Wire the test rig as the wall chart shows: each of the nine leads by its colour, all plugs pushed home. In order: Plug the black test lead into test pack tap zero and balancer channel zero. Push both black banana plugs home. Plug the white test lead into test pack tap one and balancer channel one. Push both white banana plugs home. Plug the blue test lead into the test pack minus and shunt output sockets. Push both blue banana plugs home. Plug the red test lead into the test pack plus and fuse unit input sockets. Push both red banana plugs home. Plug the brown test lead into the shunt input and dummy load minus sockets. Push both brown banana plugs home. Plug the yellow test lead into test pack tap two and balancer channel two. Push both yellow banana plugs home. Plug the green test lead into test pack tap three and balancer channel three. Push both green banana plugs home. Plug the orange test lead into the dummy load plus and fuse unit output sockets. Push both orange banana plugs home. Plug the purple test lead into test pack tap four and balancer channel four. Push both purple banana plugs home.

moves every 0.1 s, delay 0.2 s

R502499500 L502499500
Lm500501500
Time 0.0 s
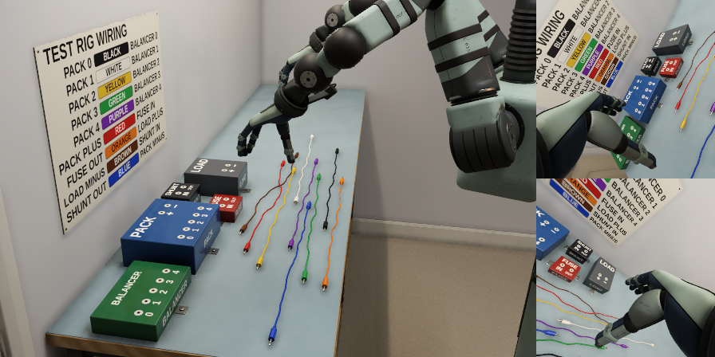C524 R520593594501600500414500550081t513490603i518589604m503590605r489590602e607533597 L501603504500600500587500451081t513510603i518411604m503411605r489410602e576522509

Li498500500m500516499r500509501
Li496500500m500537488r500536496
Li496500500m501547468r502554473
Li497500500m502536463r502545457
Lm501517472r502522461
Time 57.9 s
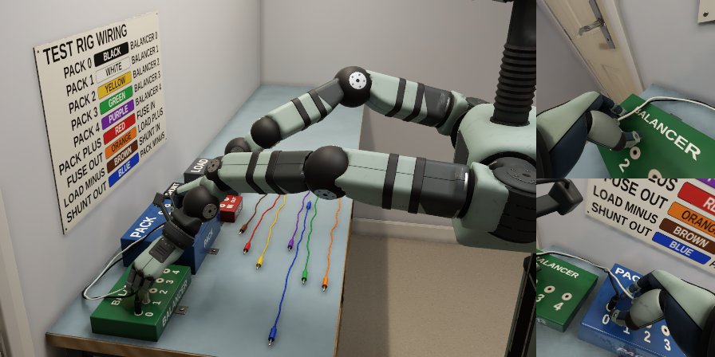C524 R454651517483590460407498536012t513522604i512557605m505535560r492534554e547581551 L438659472460590519544501590013t513478604i513442605m505464560r492466555e526596464

Rm500503506
R501509500 L501510499m500498506
R500498501m500503506 L501499498m500499506
R500483502 L501485496m500499506
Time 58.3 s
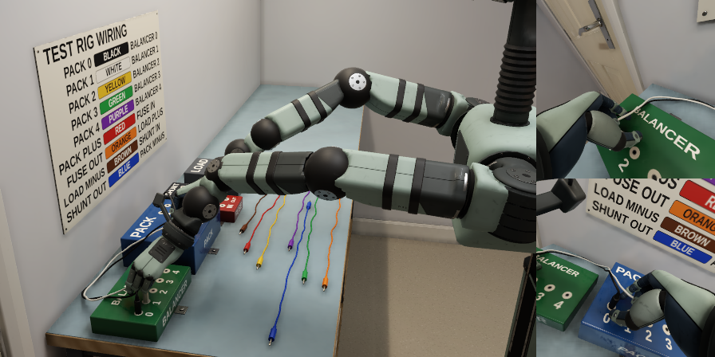C524 R455651517483590460407498536013t513522604i512558605m505536562r491534555e547581551 L438659472460590519544501590013t513478604i513442605m505464561r492466555e527596465

R500465502 L501467496
R502451501 L502453496m500499503
R504450500m500499499 L504451499m499500500
R504458500m500498497r500500499 L504459499m500500499
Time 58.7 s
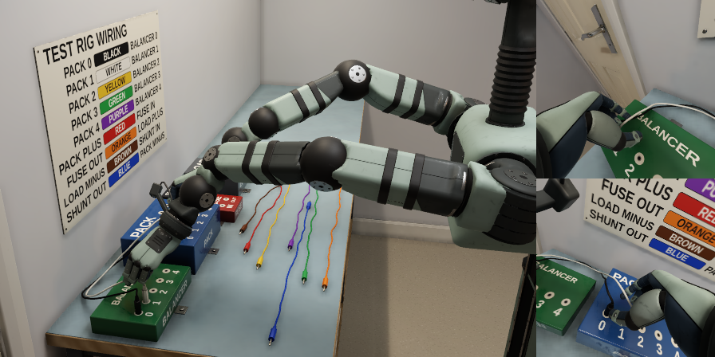C524 R454642518484590460407500536014t513522604i512557605m505538566r491534556e548576551 L437651471461590519544500590013t513478604i513442605m505463567r492466555e527590462

R502476501 L502476500m500501498
Rm500500498
Rm500500498 L501500500m500500498
Lm500500498
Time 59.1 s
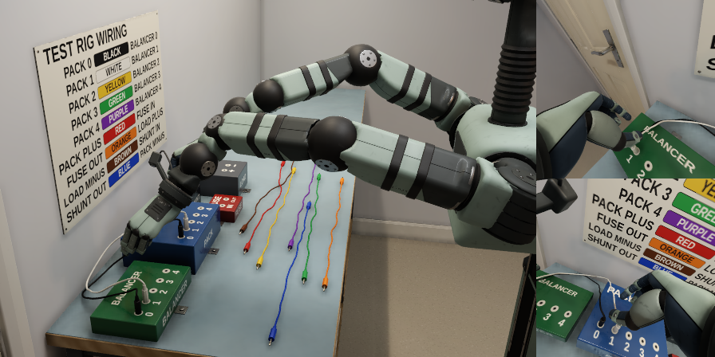C524 R454628518484590459407500536013t513522604i512557605m505537564r491534555e552568551 L438637471461590519544500590013t513478604i513443605m505463565r492466555e528582462

hold
R503498500 Lm500500498
R503498500 L504499499
R503498501 L504499498
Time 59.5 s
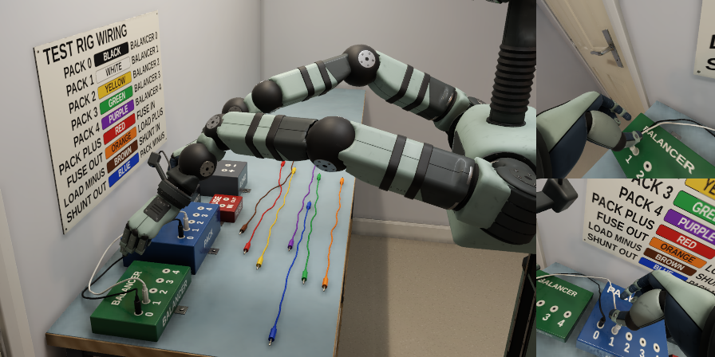C524 R454628518484590459407500536013t513522604i512557605m505537563r491534555e552568551 L438637471461590519544500590013t513478604i513443605m505463564r492466555e528581462

hold
hold
hold
R514503511505499498500 L512501498494505498500
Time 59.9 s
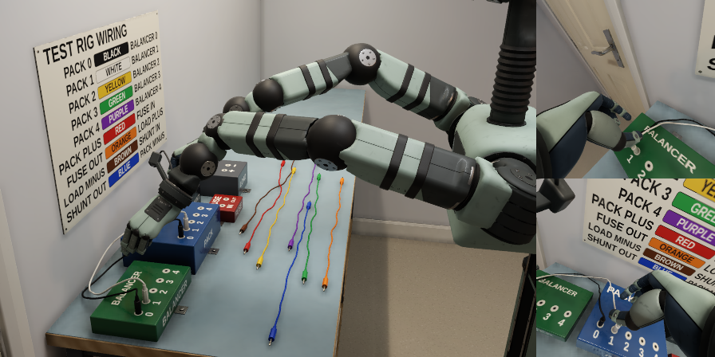C524 R455628518484590459407500536013t513522604i512557605m505537563r491534555e552567552 L438637471461590519544500590013t513478604i513443605m505463562r492466555e528580461

R526507522511499496500 L523504496488511495500
R536509531516498496500 L532505494484515492500
R540511534518498495500e514480511 L536506493483516491500e503485483
R542512537519498494500 L536507493482517491500
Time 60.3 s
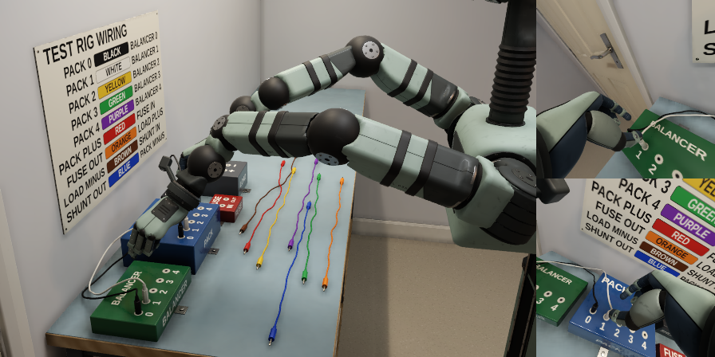C524 R461630524488594468406499535013t513522604i512557605m505537563r491534555e554563554 L444638470467593513553507584013t513478604i513443605m505463562r492466555e529577457

R541513538519498494500 L536508494481518491500
R541514538519498494500 L536508494480518490500e509482500
R542514537519498494500 L537508494480518490500e510482505
R543514537519498494500 L537509495481518490500e511482509
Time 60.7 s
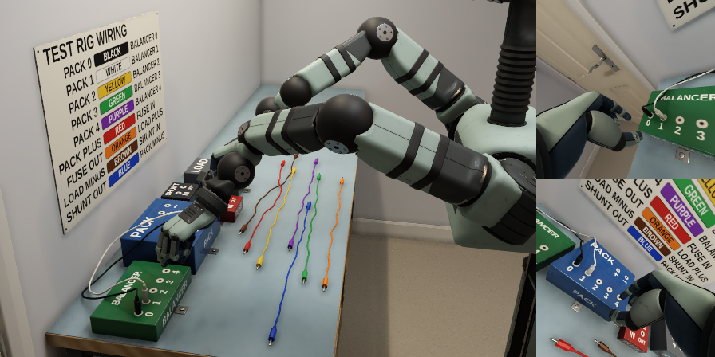C524 R478635540495600494405497531013t513522604i512557605m505537563r491534555e561554557 L459641466480598494574519565013t513478604i513443605m505463562r492466555e531569451

R543514537520497494500 L537510494481518490500e510485510
R542515537520497494500 L537510493481518490500
R542516537519498494500 L537510493481518491500
R542517537519498494500 L537511494481518491500e510491517
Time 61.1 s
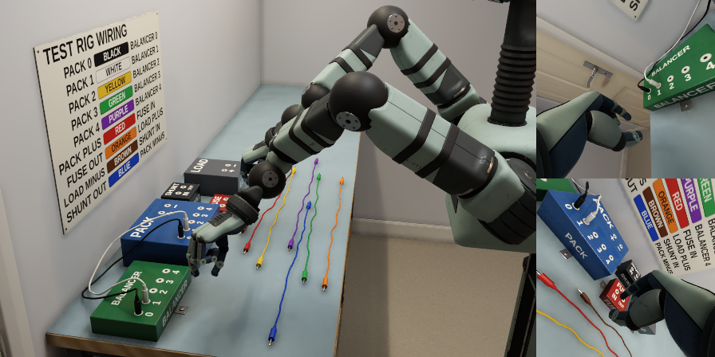C524 R496641557503598522404497526013t513522604i512557605m505537563r491534555e566548557 L474645463489595471590521537013t513478604i513443605m505463562r492466555e535561453

R541516536519498494500 L537511494481518491500e511492522
R539516535518498495500 L536511494482517491500
R537516532517499495500 L533511494483515491500
R533515528515499496500 L529511495485513492500
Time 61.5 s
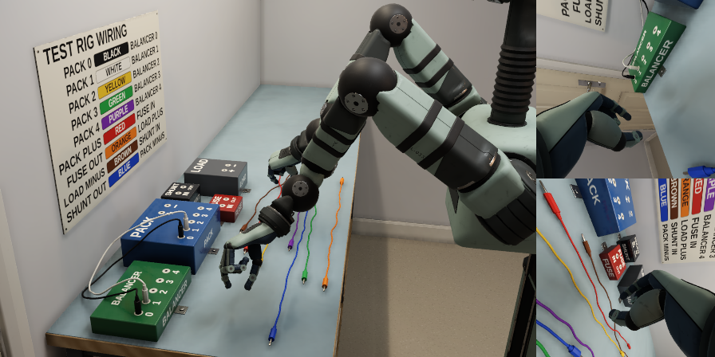C524 R513648573509587548403498523013t513522604i512557605m505537563r491534555e567547554 L489649460491585449599515507013t513478604i513443605m505463562r492466555e540557459

R528515525513499496500 L525511496487512494500
R523514521511499497500 L521511496490510495500
R519513516509499497500 L517510497492508496500
R512508509 L511507498495504497500
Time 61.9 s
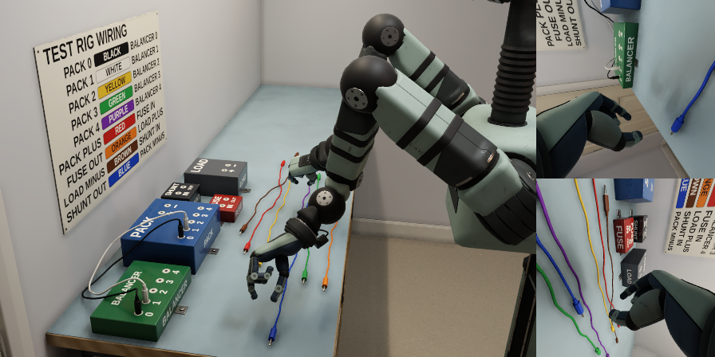C524 R526654586513574566402499520013t513522604i512557605m505537563r491534555e561553548 L501654457487573433599503485013t513478604i513443605m505463562r492466555e541558468

hold
L501500499500500500500
L501499500
hold
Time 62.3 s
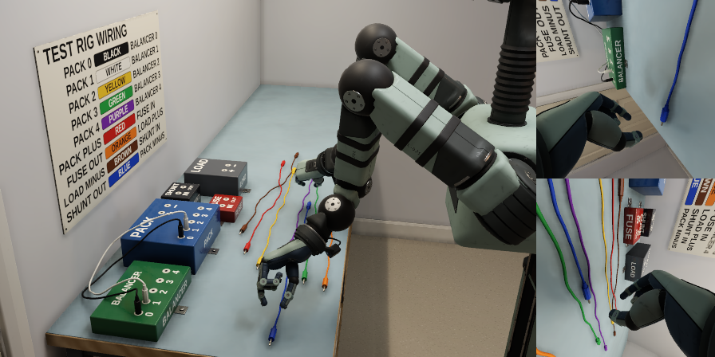C524 R529656589514571569402500519013t513522604i512557605m505537563r491534555e559556547 L503656457486571430598500481013t513478604i513443605m505463562r492466555e541560470

hold
R500500499 L500500500
R499501499 L499500500
L499500500
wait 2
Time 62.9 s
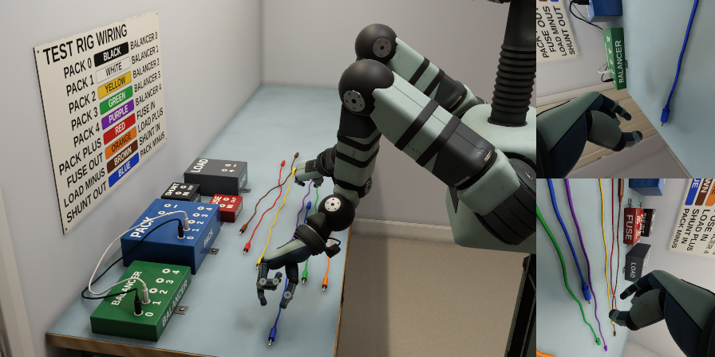C524 R529657588514571569402500519013t513522604i512557605m505537563r491534555e559556547 L503656457486571431598500481013t513478604i513443605m505463562r492466555e541560470

R501511500 L502512499t500499500i500499500
R501522499t500501500i500499500 L502523499t500498500i500502500
R500527499t501505499i501495499m500500499r500500499 L501528499t500496499
R500525499t500499500i500501500m500499500r500500501e485527500 L500526500t500499500i499500500
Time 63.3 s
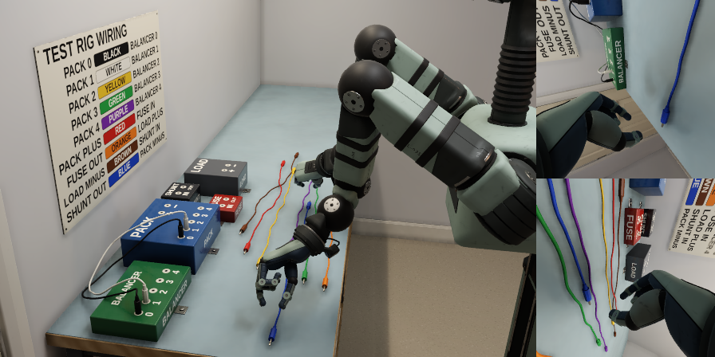C524 R529660588514571569402500519013t513522604i512557605m505537563r491534555e556561546 L503659457486571431598500481013t513478604i513442605m505463562r492466555e539564472

R501521500501499500500t500504499i500496499m500500499r501500500e487525507 L501522499i500499500
R502517500t500499501i500501501m500500501r500500501e489522513 L502517500t500496499i500504499m500500499r500500499
R502513500t500503501i500498501e493516510 L502512500t500500501i500501500m500501500r500500501
R501509500i500498501 L501509500t500497500i500503500r500500501
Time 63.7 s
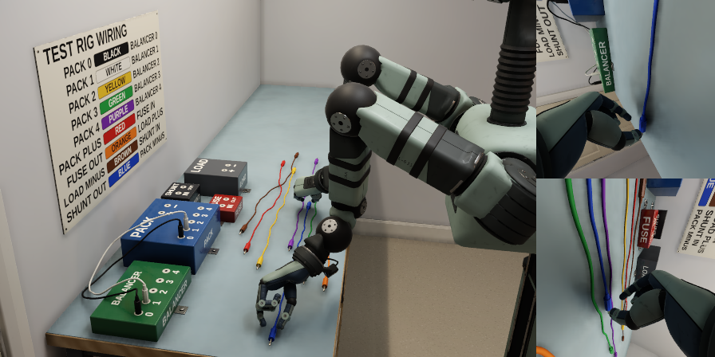C524 R528669588514571569402500519010t513523604i513555605m505537562r492534555e551568547 L503669456486571431598500481011t513476604i513443605m505463562r492466555e537571475

R501505499t500504500i500495500 Lt500497501i500502501m500500501
Rt500505500i501495500 Lt501495500
Rt500505500i501493500 Lt501495500i500504500r500500499
Rt500505500i501492500 Lt501494500i501506500
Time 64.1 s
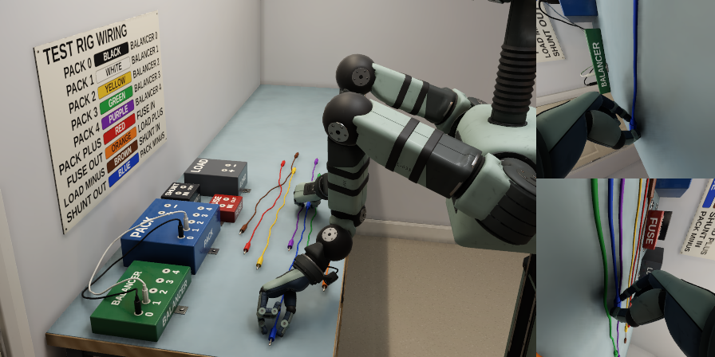C524 R528672588513570570402500518006t513526605i513553606m505537563r491534556e549573549 L503672457486571431598501481007t512474605i513445605m505464562r492466556e536575476

Ri501498499 Lt501494500
Rt501507498i502490497m500500499r500500499 Lt501496500i501506500
Rt501513496i503484495m500500497r500500497 Lt501495498i501506498m500500499
R502502500499501499500t501516494i503479493 L502501499500499499500t502490496i502511496m500500498r500500498
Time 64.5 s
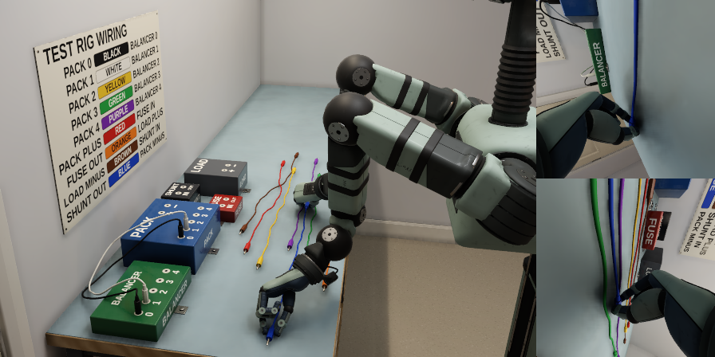C524 R528672588512570570402499518002t513530605i513551607m505537563r491534556e549573548 L503672457485570431598501480002t512470605i513448606m505463563r492466555e536575476

R503494500499505499500m500500497 L502493499500495499500t502486494i503515494m500500497
R502483499498510499500m500500497r500500498 L501482500501490499500i503516494r500500497
R500468497497516500500r500500498 L500467503503485500500t501488496i502513496m500500497
R499458493495520502500m500500497r500500498 L501458506505481500500t501493498i501509497m500500497r500500498
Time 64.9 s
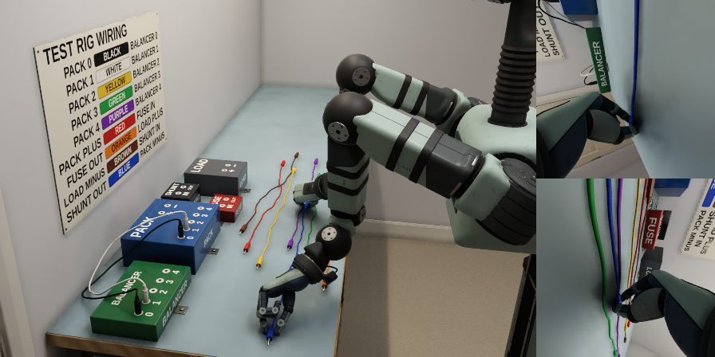C524 R528671588515571569402500521000t513532605i513550607m505537560r491534553e550572549 L503671456488570430599500483000t512468604i513449606m505463561r492466554e536574476

R498451489492523504500 L503451511509477500500t501494498i501507498r500500498e520459489
R496450485488524506500m500500497r500500498 L503450515513476501500m500500497r500500498e523459487
R493451481485522509500 L502451519518478503500t501492498i501508498r500499498e526461487
R489455478483520512500 L500455521521480505500t501493498i500507498e523467482
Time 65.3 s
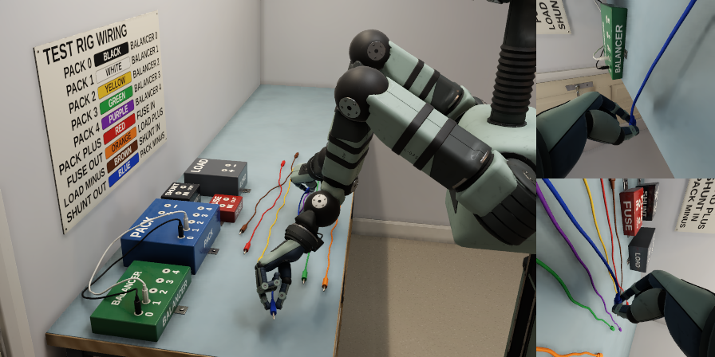C524 R528656585530576558411500546000t512531605i513549607m505537557r491534551e558557550 L504656459506576435600500509000t512469605i514449606m505463558r492466551e541561472

R484459475482517515500m500500498r500501498 L496459523522483507500
R480462472481515517500 L491463524524486509500
R475465471481511519500 L486466524525489511500
R471468471482508520500 L483468524525492512500
